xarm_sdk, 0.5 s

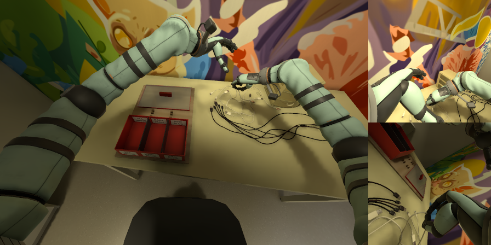R 649 -230 126, 33 12 -94, 32 92 23, 0, tips 14 33 91, 16 44 92, 6 38 52. L 587 -143 301, -26 -78 -57, -94 35 -4, 81, tips 13 24 95, 18 -102 96, 4 -103 97. Base. Head 2 44. Camera 188 1 533, 55 2 -84, 3 -100 -1
right.set_servo_cartesian([648.9, -229.5, 126.0, 166.1, 15.2, 157.4])
right.set_gripper_position(0)
right.move_thumb(14.4, 33.5, 91.1)
right.move_index(15.8, 43.8, 91.8)
right.move_middle(5.7, 37.8, 52.2)
left.set_servo_cartesian([587.5, -143.0, 301.1, -175.6, -54.8, -114.0])
left.set_gripper_position(850)
left.move_thumb(13.1, 24.0, 95.2)
left.move_index(17.8, -102.2, 96.1)
left.move_middle(3.6, -102.8, 96.8)
base.move(0.0, 0.0, 0.0)
head.move(1.6, 44.0)

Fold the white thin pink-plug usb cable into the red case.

right.set_servo_cartesian([626.8, -214.9, 240.6, 155.3, 3.0, 148.1])
right.move_thumb(17.4, 51.5, 78.1)
right.move_index(19.9, 26.6, 78.7)
right.move_middle(5.7, 37.8, 52.1)
left.set_servo_cartesian([587.4, -143.1, 301.1, -175.5, -54.8, -114.0])
left.move_thumb(13.1, 24.3, 95.0)
left.move_index(17.7, -102.4, 96.0)
left.move_middle(3.6, -103.0, 96.8)
base.move(0.1, 0.1, 0.0)
head.move(1.5, 43.9)
